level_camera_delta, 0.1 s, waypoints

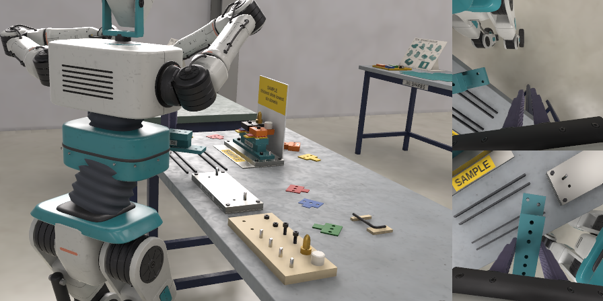R -164 440 1663, 0 100 0, -26 0 -97, 50. L -382 394 1784, 0 100 0, -94 0 33, 17. Base. Camera 546, 1 28 96, 100 -5 0

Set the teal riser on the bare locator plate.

R500496500500500500490 L501500500500501500500 B500500459
